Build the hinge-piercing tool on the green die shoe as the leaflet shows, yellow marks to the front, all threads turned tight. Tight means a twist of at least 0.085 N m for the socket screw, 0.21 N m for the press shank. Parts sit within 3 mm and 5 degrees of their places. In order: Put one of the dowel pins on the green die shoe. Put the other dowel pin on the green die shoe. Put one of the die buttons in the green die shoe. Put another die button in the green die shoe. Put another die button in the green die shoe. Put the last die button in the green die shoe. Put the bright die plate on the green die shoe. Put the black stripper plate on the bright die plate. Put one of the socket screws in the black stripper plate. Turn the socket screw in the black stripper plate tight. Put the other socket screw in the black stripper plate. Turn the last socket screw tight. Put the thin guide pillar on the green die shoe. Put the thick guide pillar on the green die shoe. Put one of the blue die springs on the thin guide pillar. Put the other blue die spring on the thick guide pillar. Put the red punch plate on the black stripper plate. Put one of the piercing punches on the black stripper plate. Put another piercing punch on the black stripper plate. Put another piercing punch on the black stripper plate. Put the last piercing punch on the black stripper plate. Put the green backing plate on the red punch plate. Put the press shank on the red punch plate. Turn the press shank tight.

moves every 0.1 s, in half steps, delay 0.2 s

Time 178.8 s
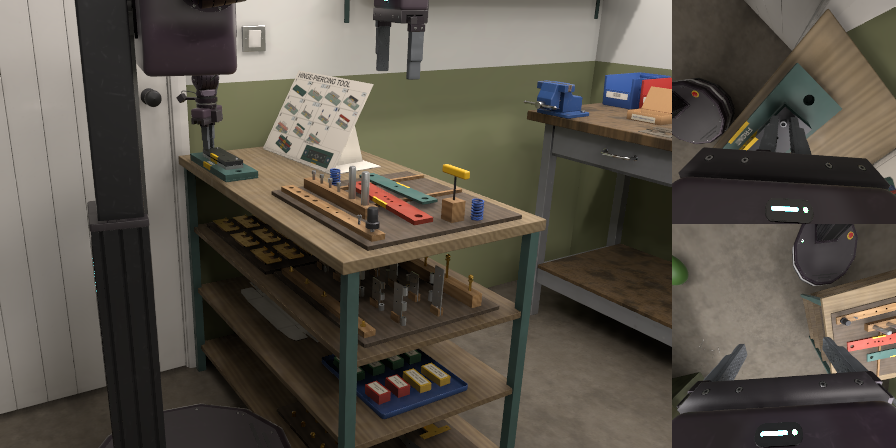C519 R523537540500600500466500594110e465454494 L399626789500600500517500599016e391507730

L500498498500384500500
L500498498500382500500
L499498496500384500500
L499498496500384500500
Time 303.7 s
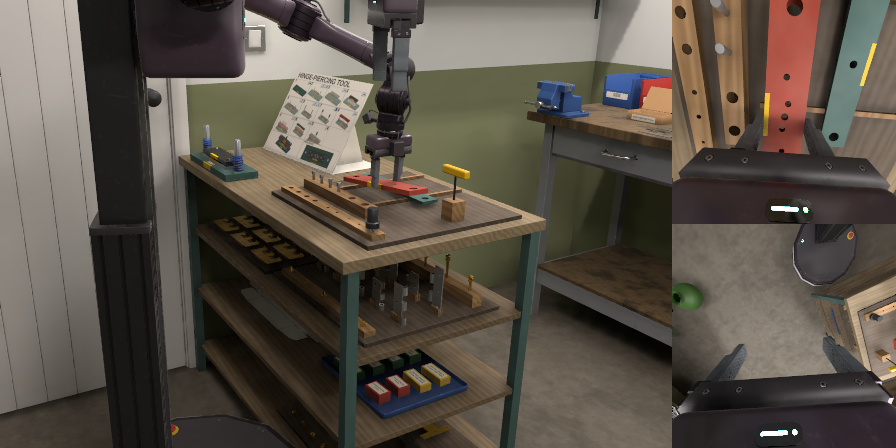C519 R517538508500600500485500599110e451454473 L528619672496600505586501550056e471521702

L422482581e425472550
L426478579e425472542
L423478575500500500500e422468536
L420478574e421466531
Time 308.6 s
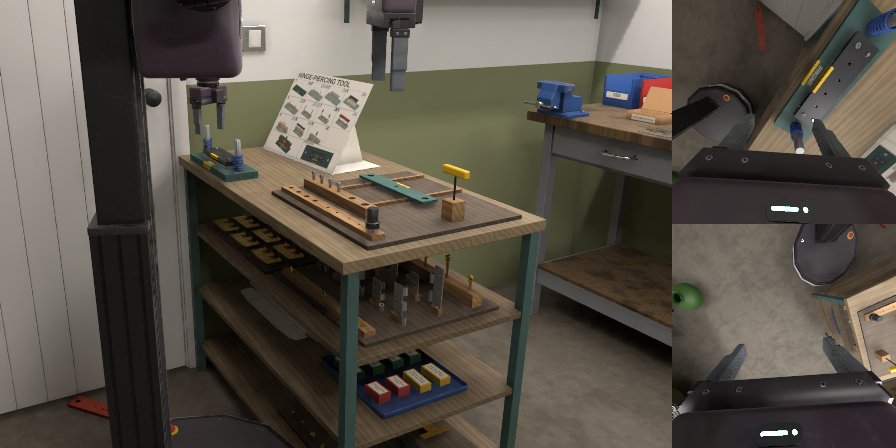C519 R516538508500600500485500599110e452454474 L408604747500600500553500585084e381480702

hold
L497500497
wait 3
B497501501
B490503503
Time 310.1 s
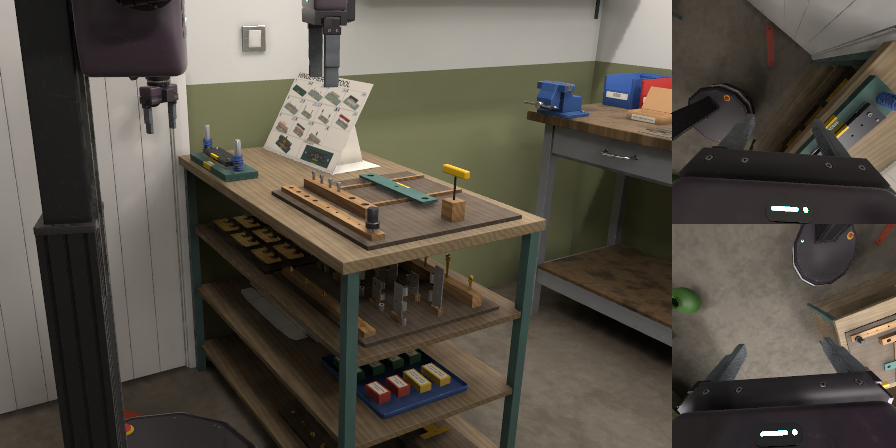C519 R486537516500600500479500598110e424454477 L364604747500600500548500588084e340480701

B443513515
B448511514
B455510513
B464508510
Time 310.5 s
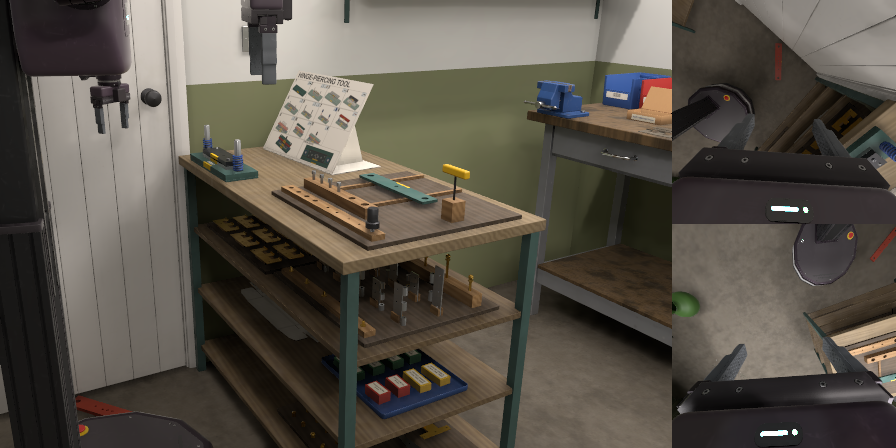C519 R464537521500600500474500597110e404454480 L330604746500600500544500590084e309480699

B474506507
B485504504
hold
hold
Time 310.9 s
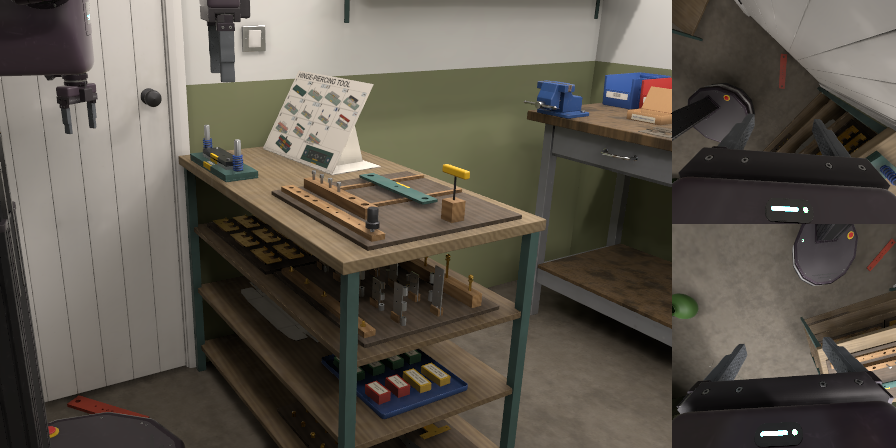C519 R452537523500600500472500596110e394454480 L314604745501600500542500591084e294480697

hold
hold
hold
hold
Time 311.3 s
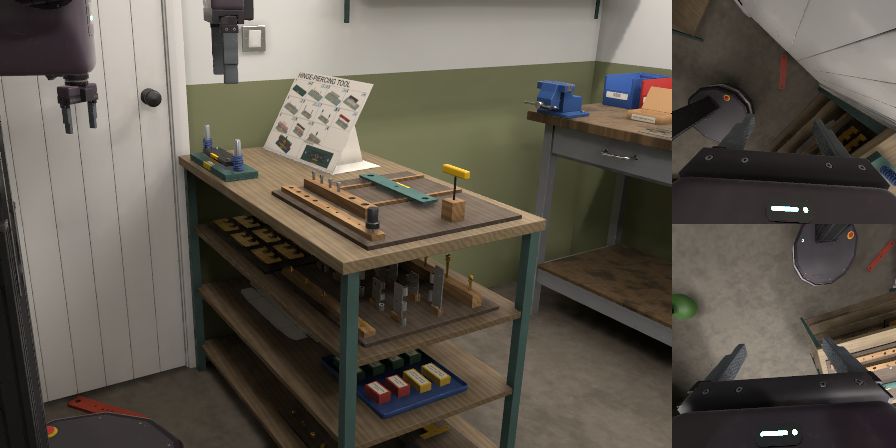C519 R454538523499600500472500596110e394454480 L316604745500600500542500591084e294480697

hold
hold
hold
hold
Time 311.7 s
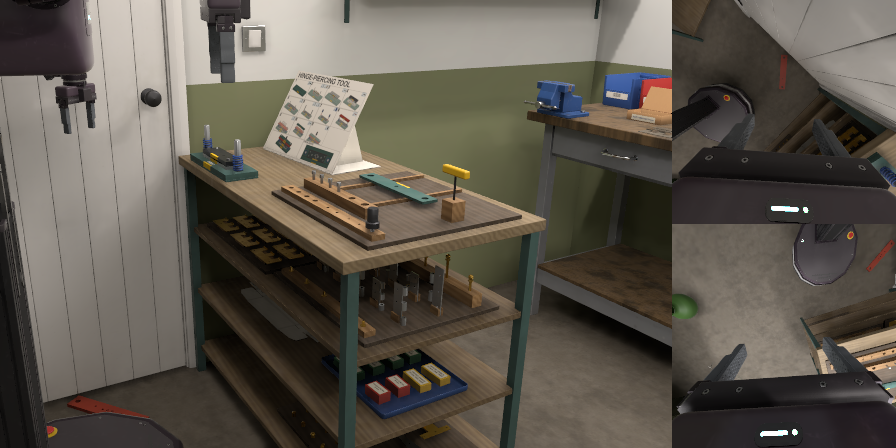C519 R453537523500600500472500596110e394454480 L314604745500600500542500591084e294480697

hold
R497504497 L498504498
R495510497e500512500 L498510498e500512500
R498518498e500520500 L497516497e500520498
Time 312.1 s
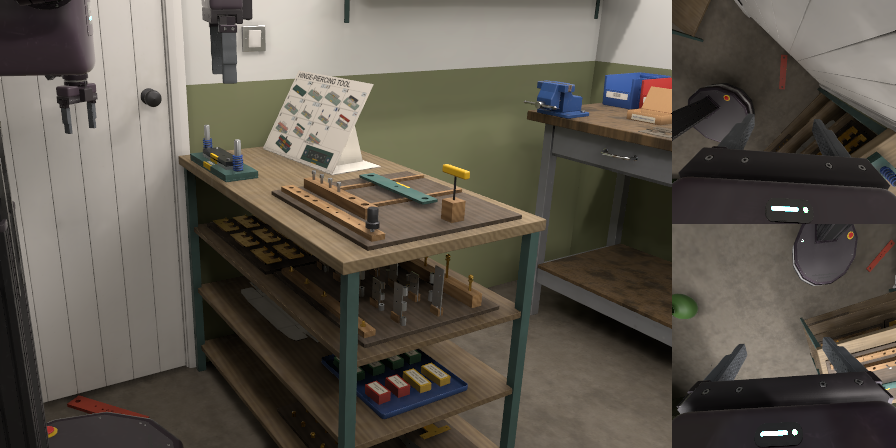C519 R454538523500600500472500596110e394454480 L315604745500600500542500591084e294480697

R500524498e500526502 L499522496e500524498
R500528498e498530500 L500528498e500530500
R498534498e498536500 L500534498e500538500
R497540497e500540500 L498540498e500542500
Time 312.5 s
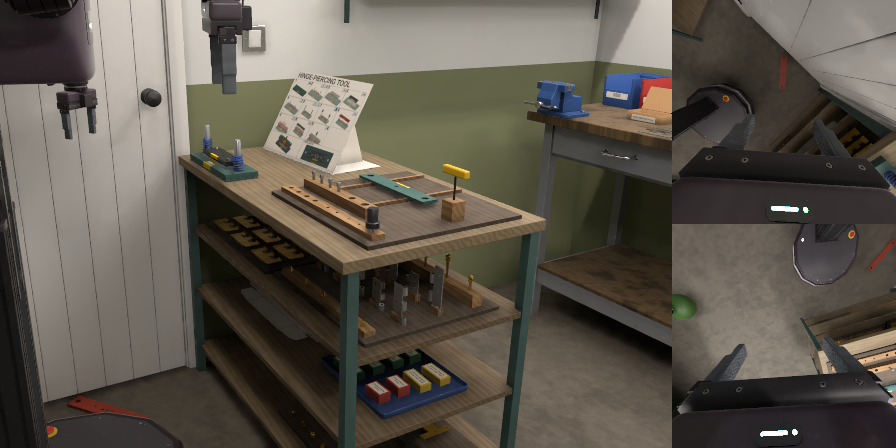C519 R453543523500600500472500596110e394459480 L315610745500600500542500591084e294486697

R497546497e502544498 L498544498e500544502
R498552498e505546497 L498550498e503546505
R500546498e502542500 L500544498e503542503
R499542496e500540500 L500540498e500542500
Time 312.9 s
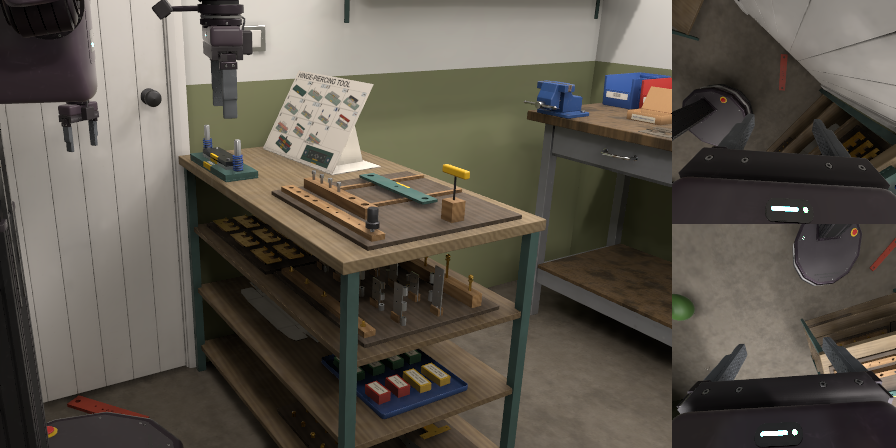C519 R453554523500600500472500596110e395469480 L315620745500600500542500591084e294495698

R499538496e500538500 L500538498e500540498
R498538498e500540500 L498538498e500538500
R498538498e500540500 L498538498e500540500
R497538497e498540500 L500536498e500538498
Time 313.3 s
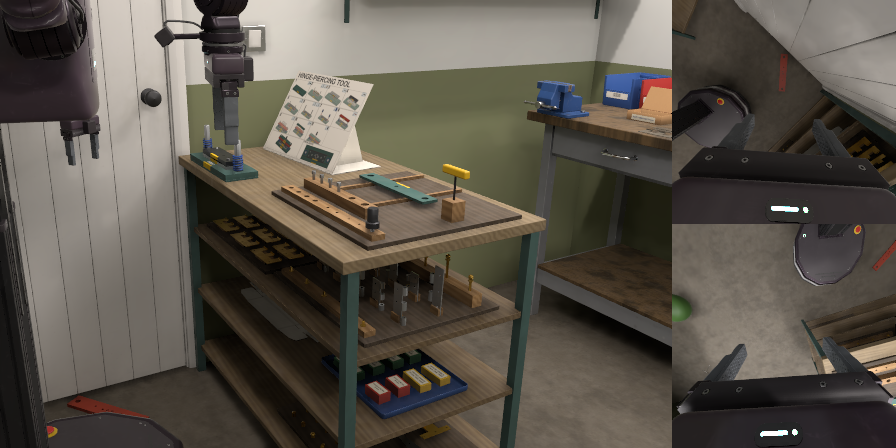C519 R453564523500600500472500596110e395478480 L315630745500600500542500591084e294504698

R499540496e498540500 L500538498e500540498
R500542498e500542500 L500540498e500542500
R498542498e502542500 L498542498e500542500
R498540498e500540500 L498540498e500540500
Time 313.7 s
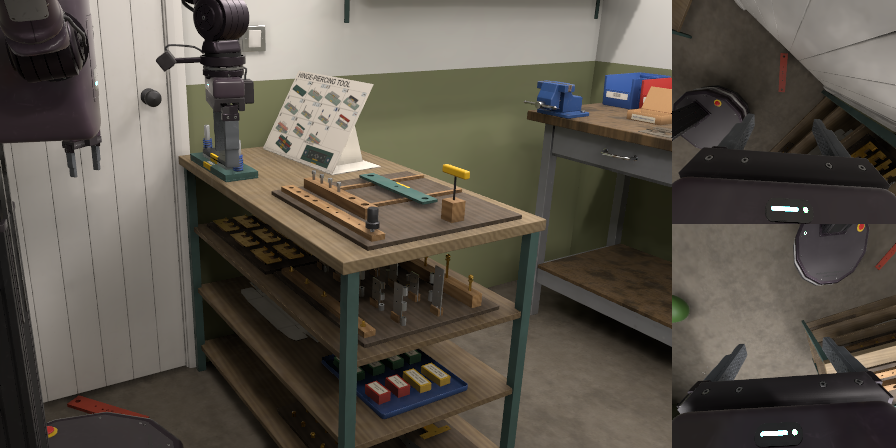C519 R453572523500600500472500596110e395487480 L315638745500600500542500591084e294514698

R498538498e498540500 L500536498e500538498
R497540497e500542500 L500538498e500542500
R499540496e500540500 L498540498e500542500
R500540498e500540500 L498538498e500540500
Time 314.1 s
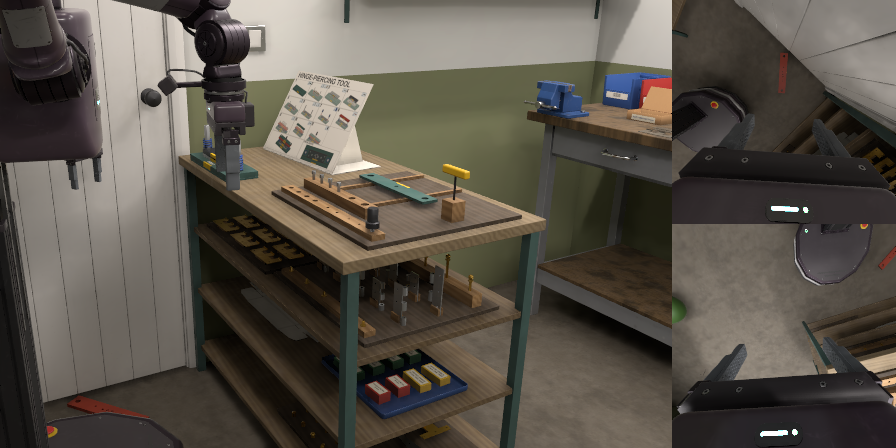C519 R453581523500600500472500596110e395496480 L315647745500600500542500591084e294523698

R498542498e500542500 L500540498e500540500
R498540498e500542500 L500540498e500542500
R500538498e500542500 L500540498e500542500
R500542498e500542500 L498540498e500542500
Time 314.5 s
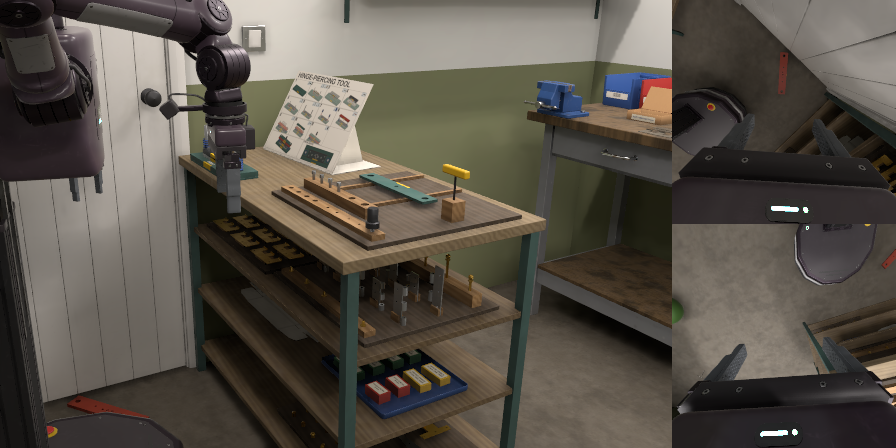C519 R453590523500600500472500596110e395505480 L315657745500600500542500591084e294532698

R497542497e500542500 L498540498e500542498
R497542497e500542500 L498540498e500542500
R498540498e500540500 L500538498e500540500
R498542498e500540500 L500540498e500540500
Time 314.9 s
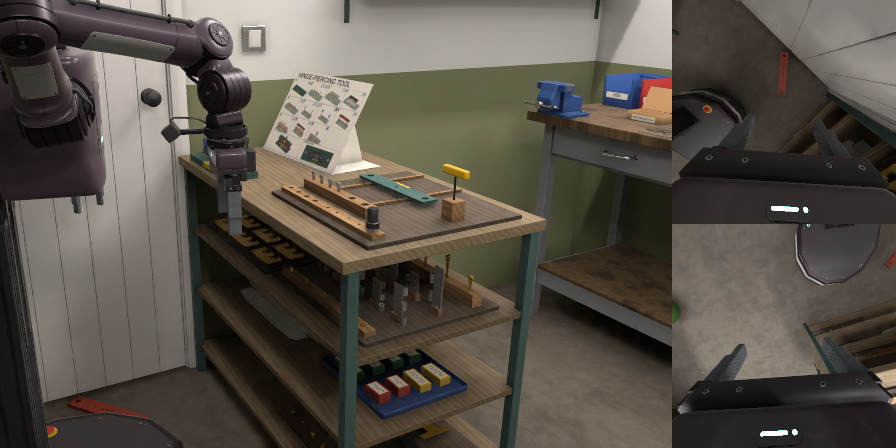C519 R453600523500600500472500596110e395515480 L315666745500600500542500591084e294541698

R500538498e500540500 L500538498e500540500
R500538498e500540500 L500540498e500540500
R500540498e500540500 L500540498e500540500
R498542498e500542500 L498540498e500540500
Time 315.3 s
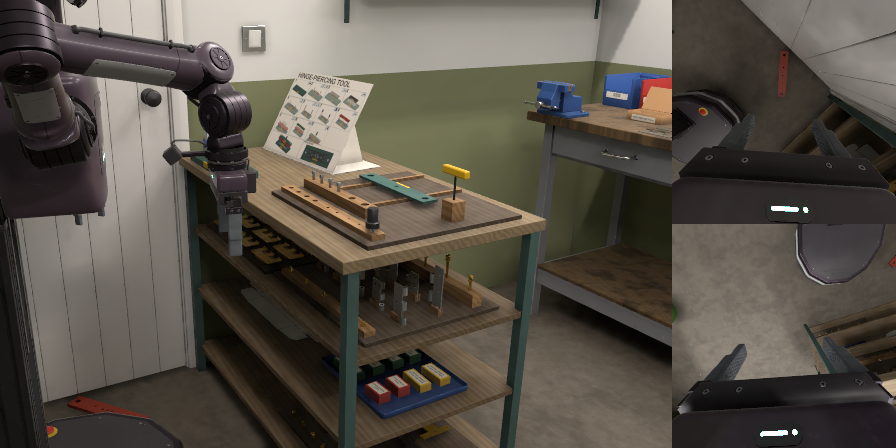C519 R453608523500600500472500596110e395524480 L315675745500600500542500591084e294550698

R498540498e500542500 L498538500e500540498
R500540498e500542500 L500538500e500542500
R500540498e500542500 L500540498e500542500
R498540498e498540500 L500540498e500542500
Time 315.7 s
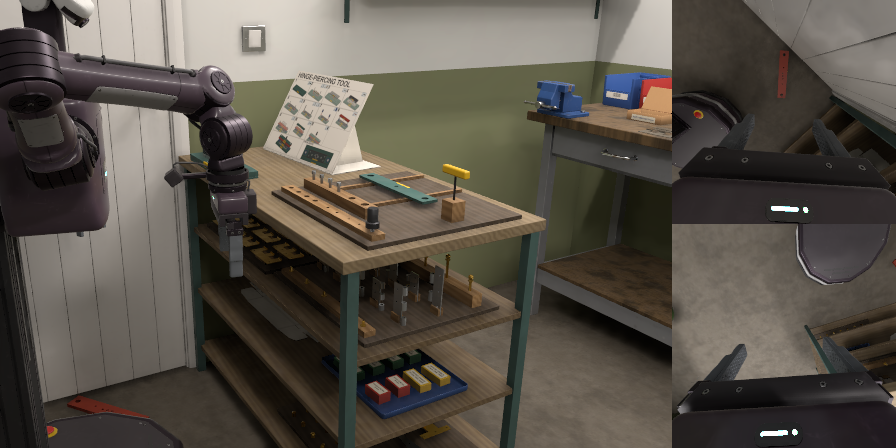C519 R453618523500600500472500596110e395533480 L315684745500600500542500591084e294559698

R498542498e498540500 L498540498e500542500
R499542496e500542500 L498540498e500542500
R499540496e500542500 L498540498e500542500
R498540498e500542500 L500538498e500540500
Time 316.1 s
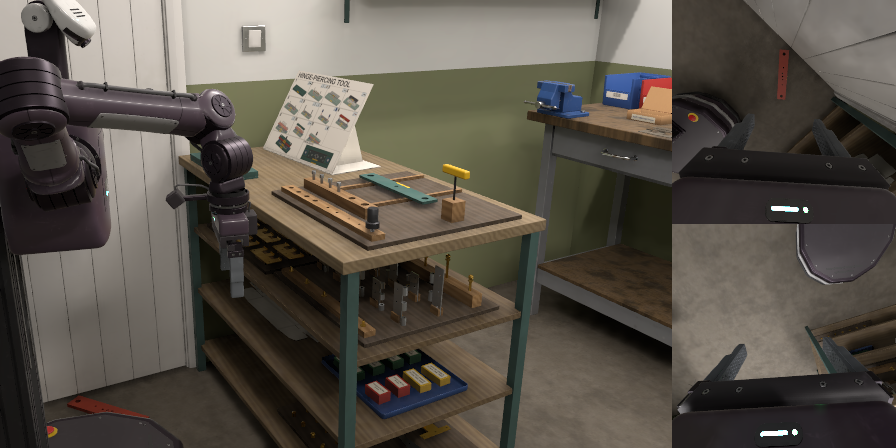C519 R453627523500600500472500596110e395542480 L315693745500600500542500591084e294569698

R498536498e498540500 L500534498e498538498
R500530498e497536503 L500528498e497536495
R500522498e497528503 L500522498e497530497
R498516498e500520500 L498516498e500520500
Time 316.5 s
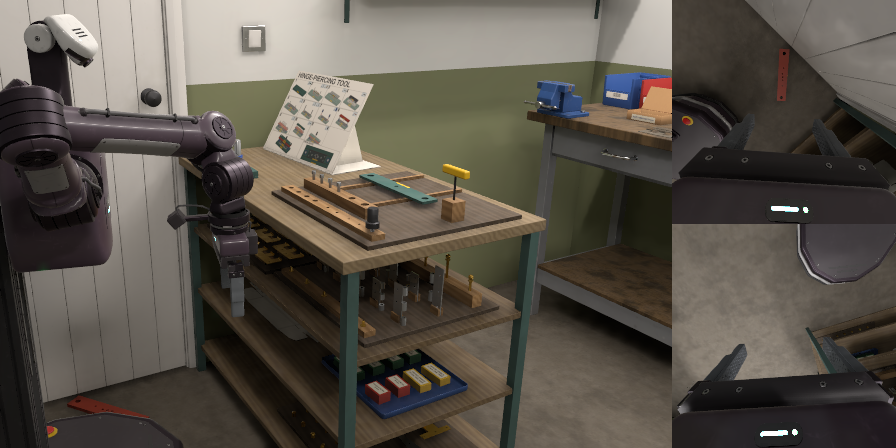C519 R453635523500600500472500596110e394551480 L315701745500600500542500591084e294577697

R498510498e502512500 L498510500e500510502
R500506498e502504500
hold
hold
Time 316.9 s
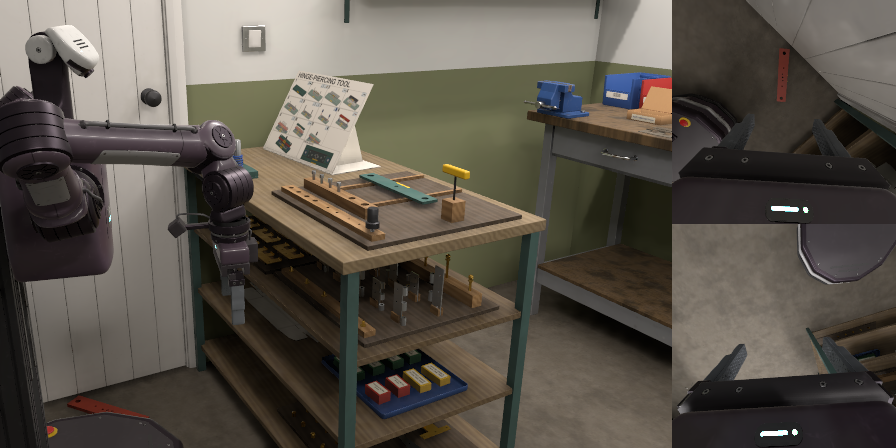C519 R453637523500600500472500596110e394554480 L315704745500600500542500591084e294580697

R498502498
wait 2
R500504498 L500504498
R500510498e500510500 L500510498e500512500
R498516498e498518500 L500516498e500518498
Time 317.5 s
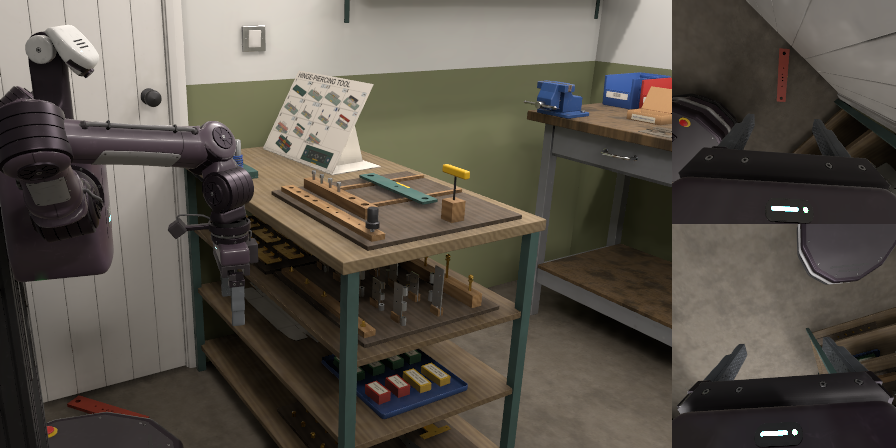C519 R453638523500600500472500596110e394554480 L315704745500600500542500591084e294580697

R498520498e498524500 L500520498e500524498
R500528498e500528500 L498526500e500528500
R500536498e500534500 L498534500e500536500
R498540498e500540500 L500540498e500540500
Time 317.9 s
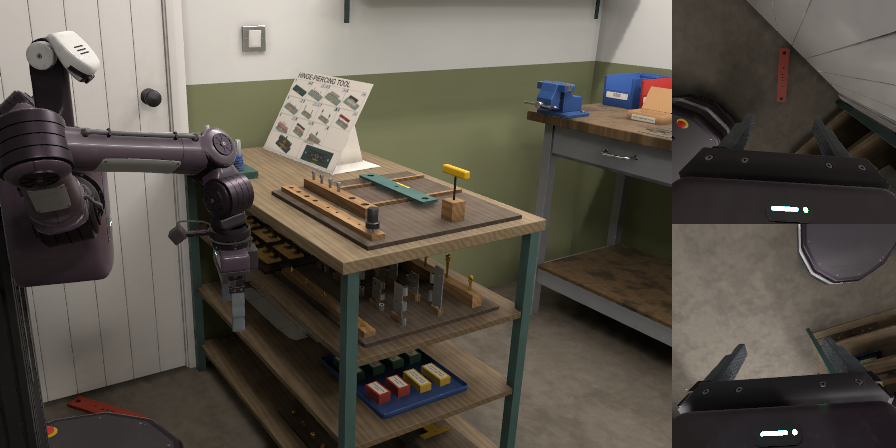C519 R453642523500600500472500596110e394559480 L315708745500600500542500591084e294585697

R498544498e502544498 L500544498e500544502
R500548498e503544497 L500546498e503544503
R500546498e502542500 L500544500e503542503
R500542498e500542500 L500542498e500542502
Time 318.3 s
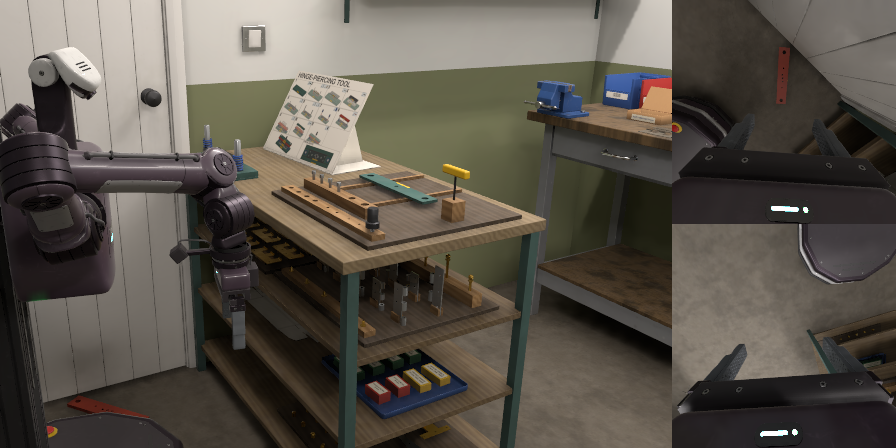C519 R453653523500600500472500596110e395568480 L315719745500600500542500591084e294595698

R498540498e500540500 L500538498e500540500
R498538498e500538500 L500538498e500538500
R500536498e500538500 L498536500e500538500
R500538498e500538500 L500536500e500540500
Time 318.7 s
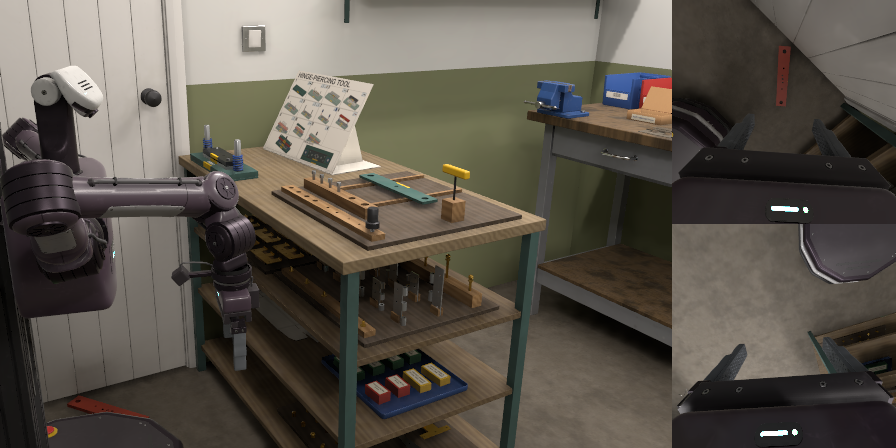C519 R453661523500600500472500596110e395577480 L315727745500600500542500591084e294603698

R500538498e500538500 L500536500e500538500
R498540498e500540500 L500538498e500538500
R498538500e500540500 L500538498e500540500
R500538500e500538500 L500536500e500540498
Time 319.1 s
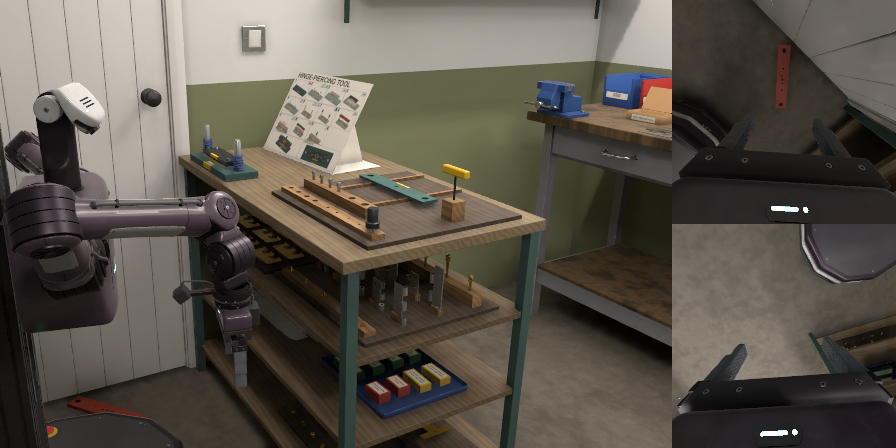C519 R453669523500600500472500596110e395586480 L315736745500600500542500591084e294612698

R500536498e500538500 L500536500e500538498
R500536498e498538500 L498536498e500538500
R500542498e500540500 L498540498e500540500
R500542498e500540500 L500540500e500540500
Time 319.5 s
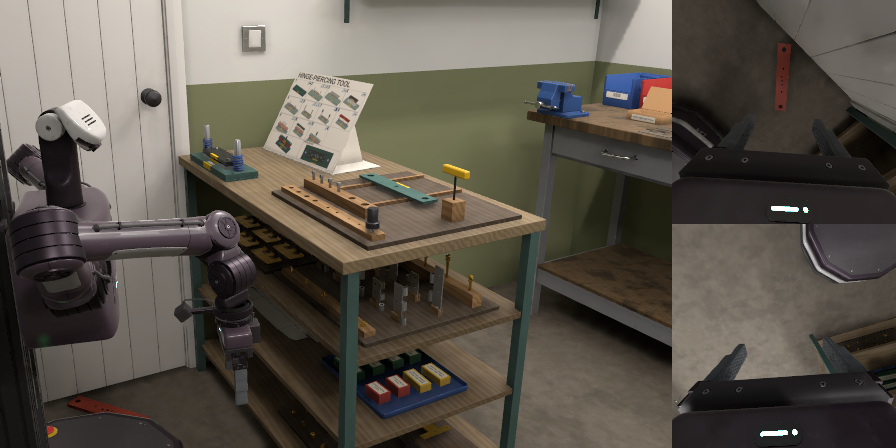C519 R453678523500600500472500596110e395594480 L315744745500600500542500591084e294621698

R498540498e500540500 L500538500e500540500
R498536498e500540500 L500536498e500538500
R498538498e500540500 L500536498e500538500
R500538500e500540500 L500538500e500540500
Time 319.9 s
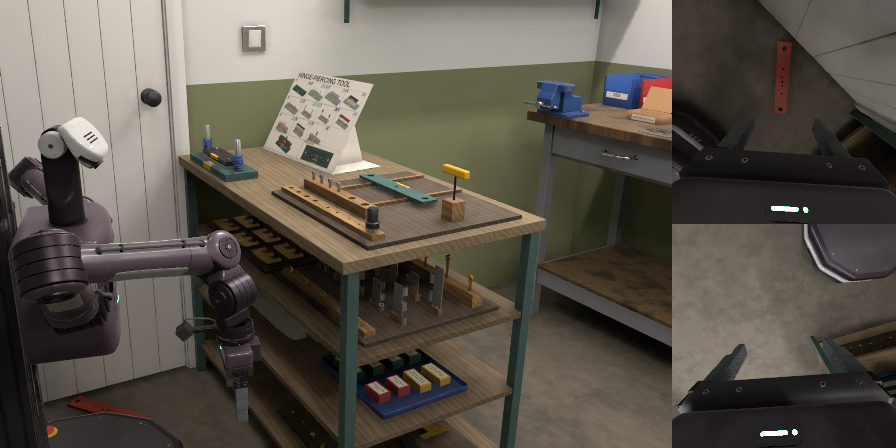C519 R453687523500600500472500596110e395603480 L315753745500600500542500591084e294630698

R500542498e500540500 L500540500e500542500
R500540498e500540500 L500540500e500540500
R500538498e500540500 L498538498e500540500
R498540500e500540500 L500538498e500540500
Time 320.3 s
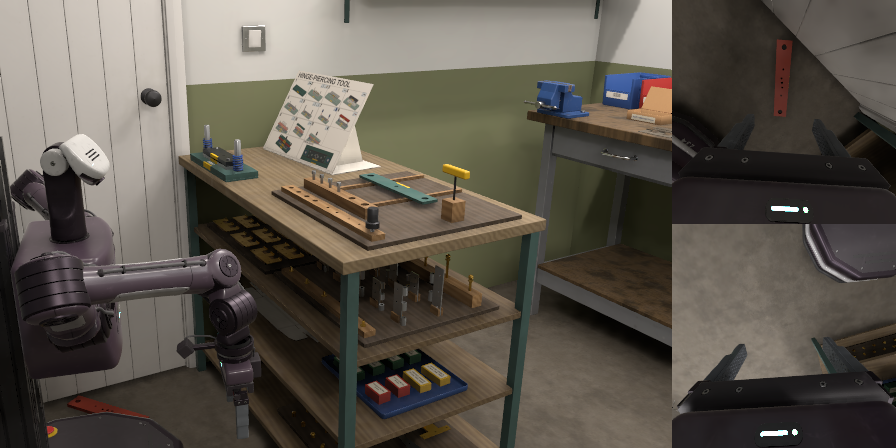C519 R453696523500600500472500596110e395612480 L315762745500600500542500591084e294639698

R498538500e500540500 L500538500e500540500
R500540498e500540500 L500540500e500540500
R500540498e500540500 L500540500e500540500
R500540498e500540500 L500538500e500540500
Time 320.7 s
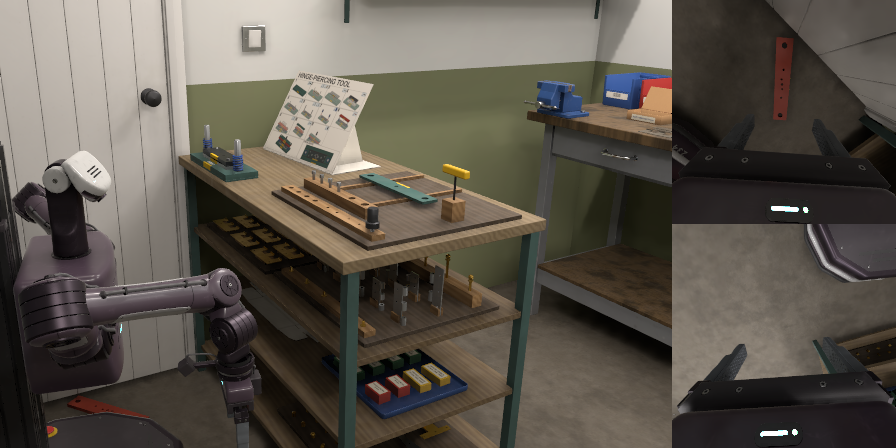C519 R453705523500600500472500596110e395621480 L315771745500600500542500591084e294648698

R500540498e500540500 L500538500e500540500
R500540498e500540500 L500538498e500540500
R498536500e500538500 L500536498e500538498
R498536500e500538500 L498536500e500538500
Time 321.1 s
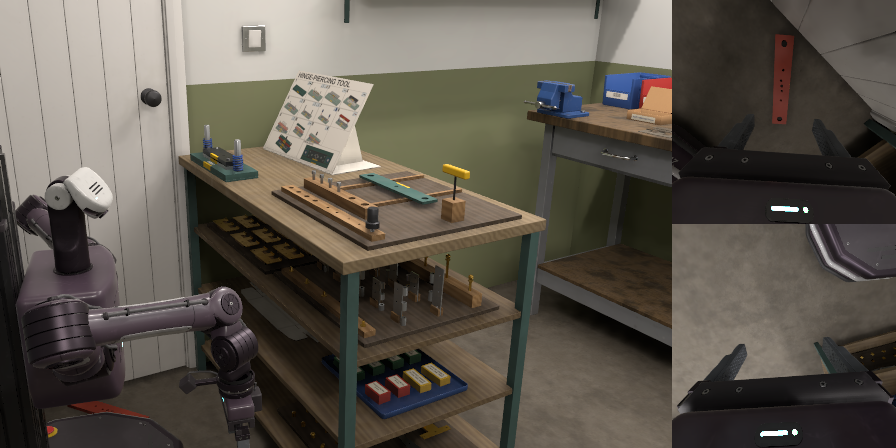C519 R453714523500600500472500596110e395630480 L315780745500600500542500591084e294657698

R500538498e500538500 L500538500e500538500
R500538498e500538500 L500536500e500538500
R500538498e500538500 L500536500e500538500
R500538500e500538500 L500536500e500538500
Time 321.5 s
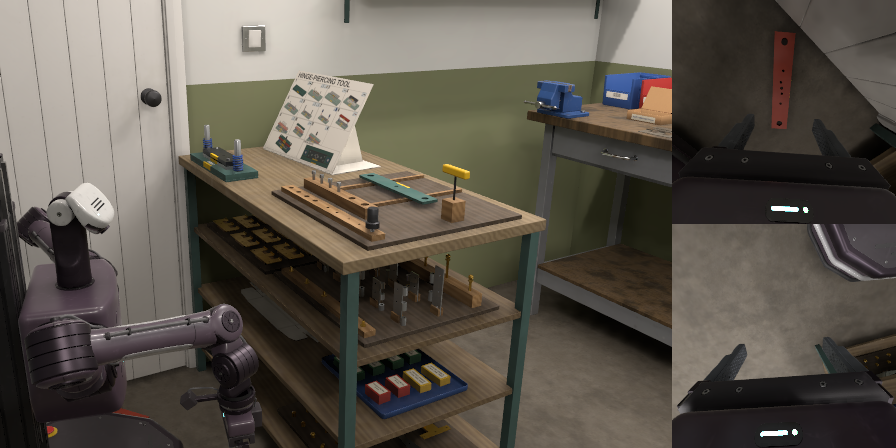C519 R453722523500600500472500596110e395639480 L315789745500600500542500591084e294665698

R500536500e500538500 L500536498e500538498
R500532498e498536500 L500532498e499536496
R500528498e497534503 L500526500e497532497
R498522500e497528503 L500520500e499526496
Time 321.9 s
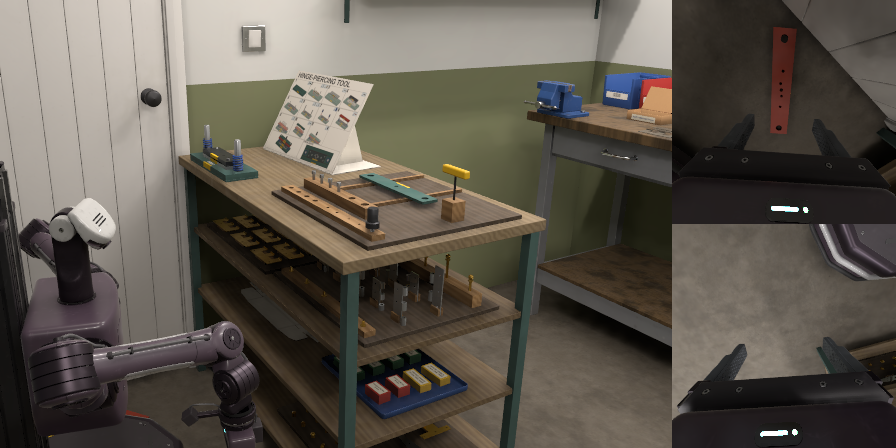C519 R453731523500600500472500596110e394647480 L315797745500600500542500591084e294673698

R498514500e498518500 L498514498e500518498
R500508498e500508500 L498508500e500508500
R500504498
L500500500
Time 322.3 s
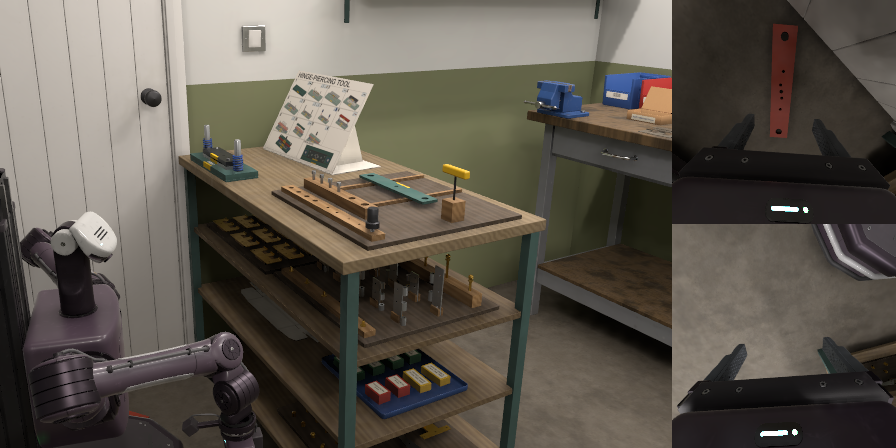C519 R453735523500600500472500596110e394651480 L315801745500600500542500591084e294677697

hold
hold
L498522498500500500494
L496550499
L493576497
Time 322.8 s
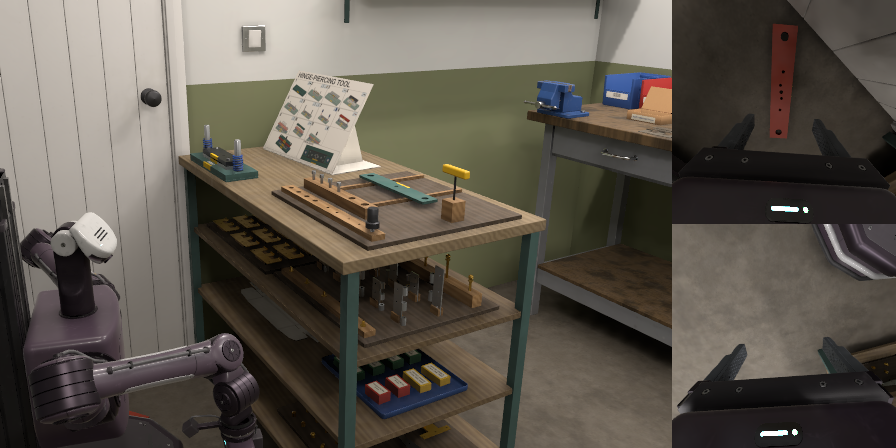C519 R453735523500600500472500596110e394651480 L315802745500600500542500591084e294678698

L491592496500498500500
L491596496e531560536
L493590497
L494564499
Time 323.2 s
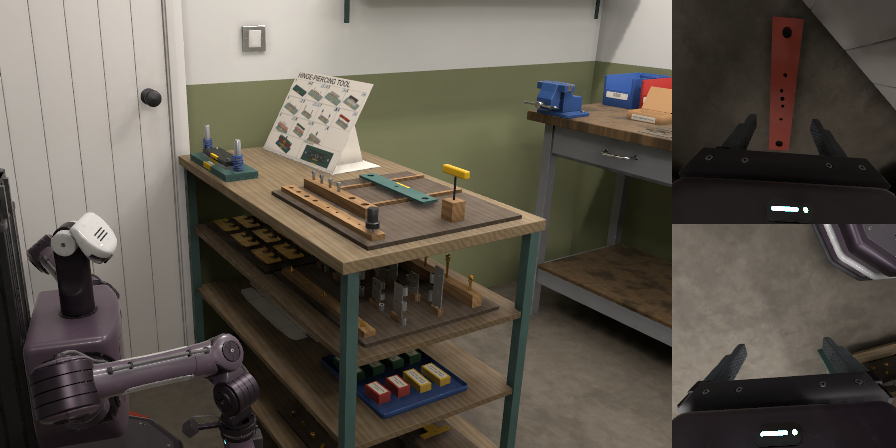C519 R453735523500600500472500596110e394651480 L313820744500600499541501591078e301689706

L495536503502498502500e553510533
L496518499502498500500e559498534
L499508494
hold
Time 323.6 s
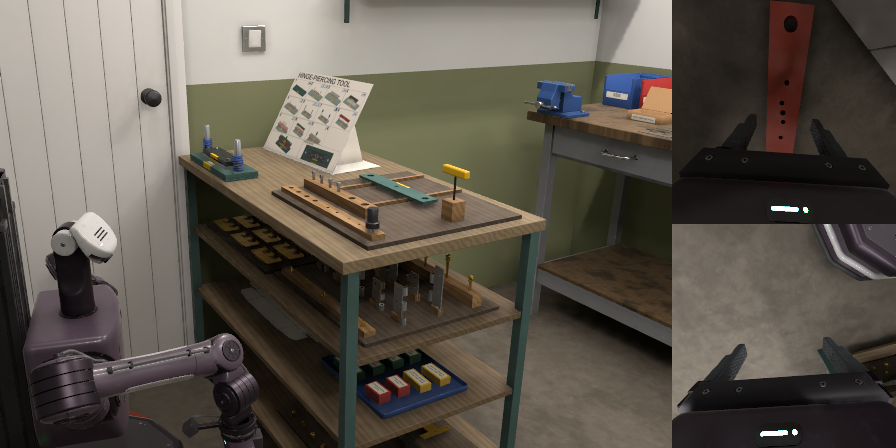C519 R453735523500600500472500596110e394651480 L312833744500600500541500591078e312693713

L500498500
hold
L500508500e521506510
L500520500e546514520
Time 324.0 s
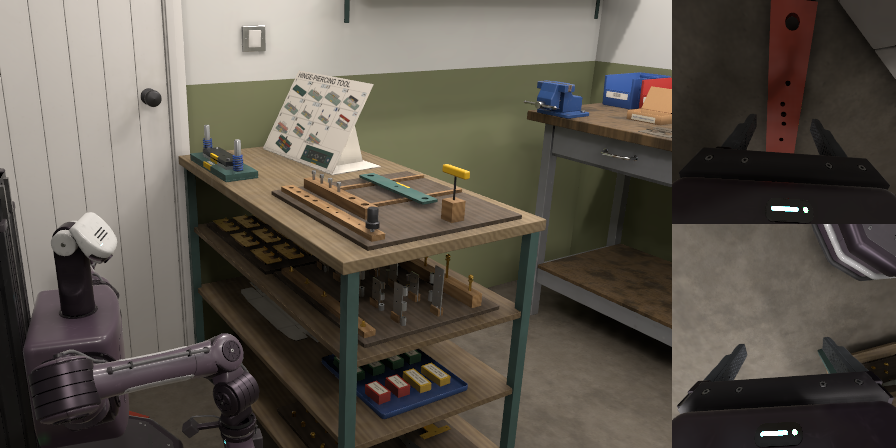C519 R453735523500600500472500596110e394651480 L312833744500600500540500591078e312693714

L500530500e561526525
L500534500e560534521
L500532498
L500524498
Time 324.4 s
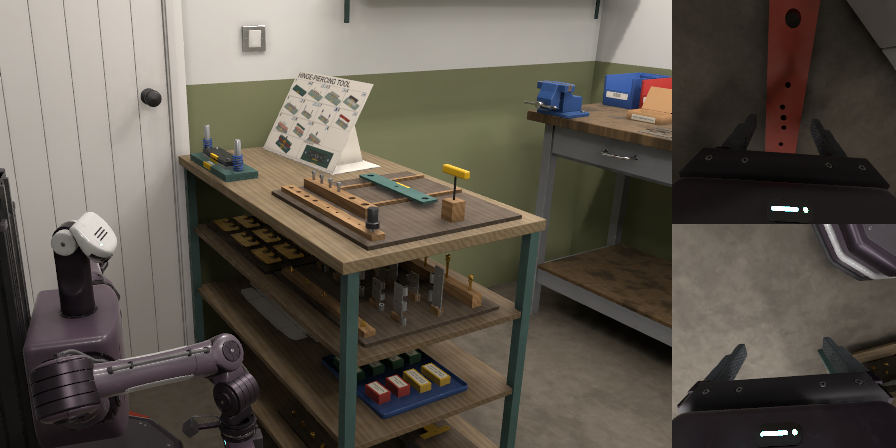C519 R453735523500600500472500596110e394651480 L312838744500600500540500591078e324699718

L500514500
hold
hold
L500498500500500500460
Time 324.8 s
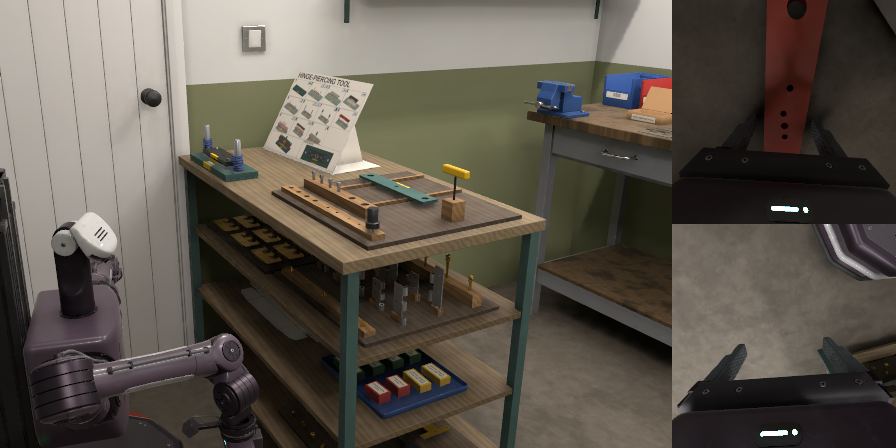C519 R453735523500600500472500596110e394651480 L312843744500600500540500591078e328703720

L500498500500500500460
L500498500500500500460
hold
L500500500500500500460
L500500498500500500460
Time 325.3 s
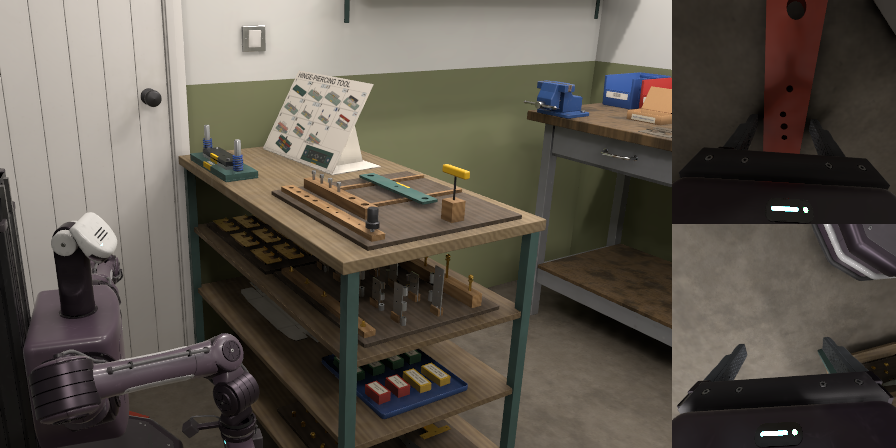C519 R453735523500600500472500596110e394651480 L312843744500600500540500592060e328703720

L500498500500500500490
L500492500500500500490
L500480500500500500490
L500468498
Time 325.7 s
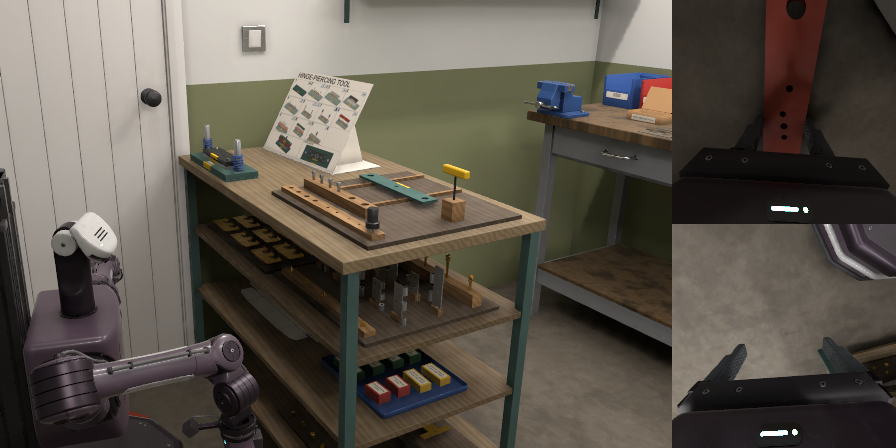C519 R453735523500600500472500596110e394651480 L312843744500600500540500592056e328703719

L498456498
Re500500498 L503444495e460454489
L506440490e461444484
L508432482e460434478
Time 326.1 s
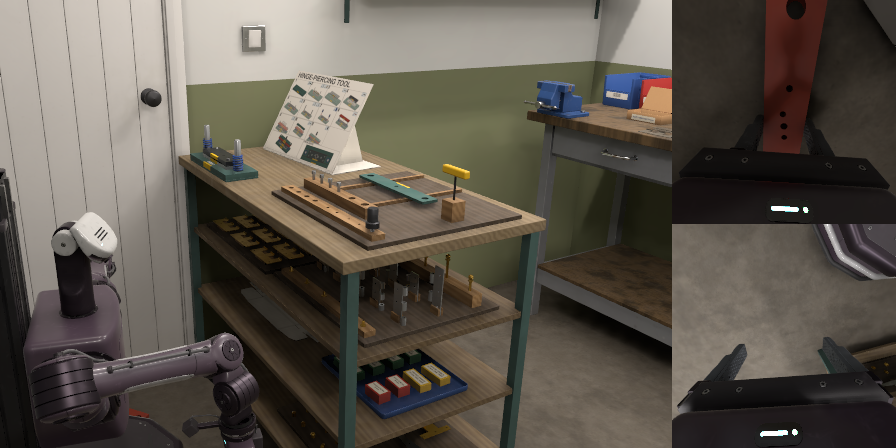C519 R453735523500600500472500596110e394651480 L312838743500600500540500591056e321695717

L520422471
L524414462
L522412460
L521420464
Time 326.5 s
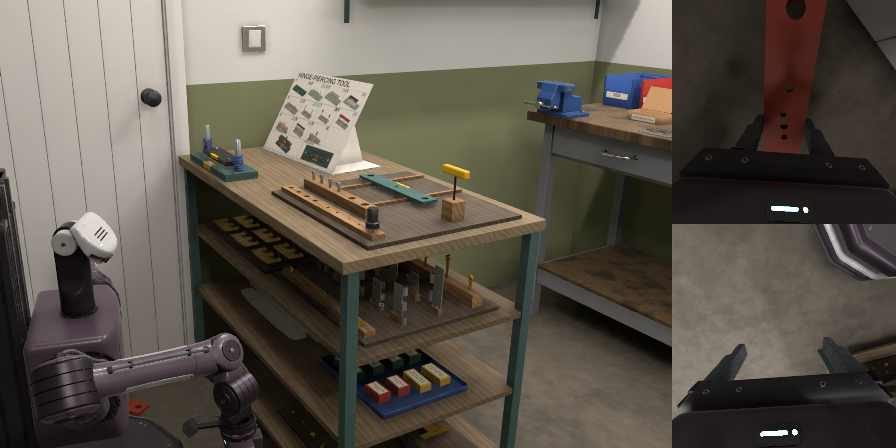C519 R453735523500600500472500596110e394651480 L315823738499600500541500591056e312680712

L518430469
L513444476
L511460483
L506476490
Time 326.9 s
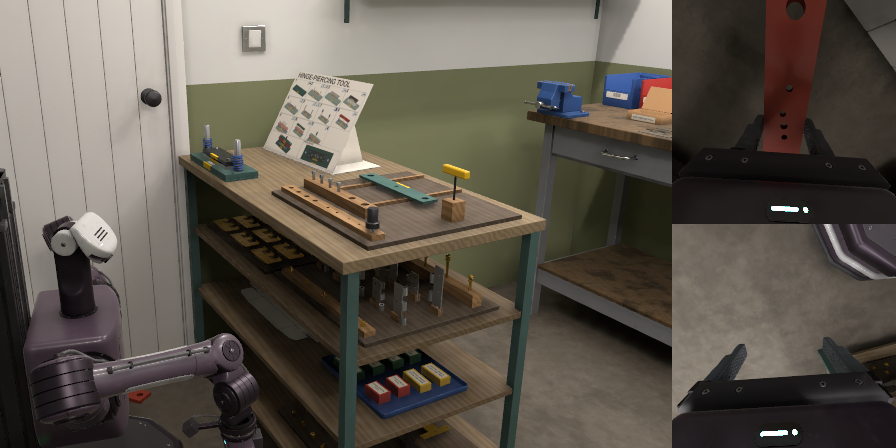C519 R453735523500600500472500596110e394651480 L319808730500600500540500591056e307667704

L501486496
hold
hold
hold
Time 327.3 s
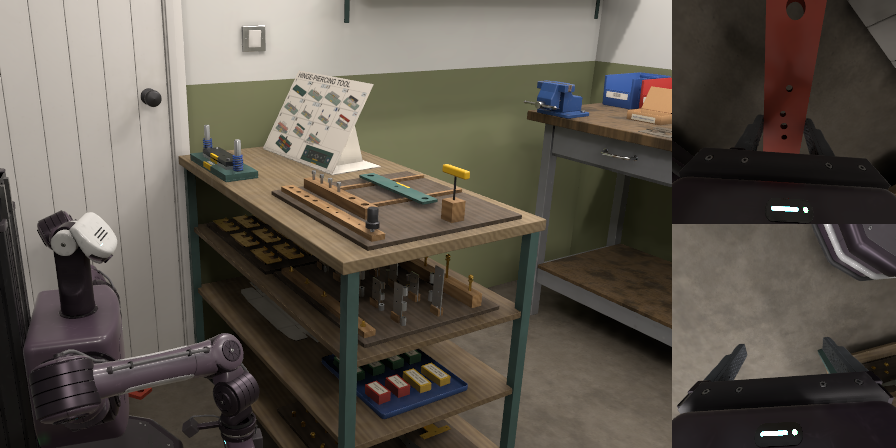C519 R453735523500600500472500596110e394651480 L320806728500600500540500591056e306666703

hold
hold
L502488502
hold
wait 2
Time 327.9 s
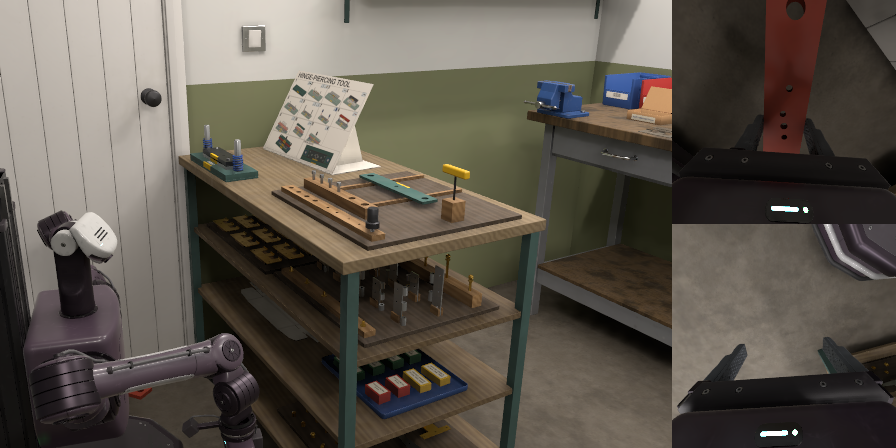C519 R453735523500600500472500596110e394651480 L321806729500600500540500591056e306666703

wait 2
R500496498 L500486500
R500490498e500490500 L500480500e495486495
R500484498e502480500 L500472500e495478495
R500478498e502474500 L498466500e497472497
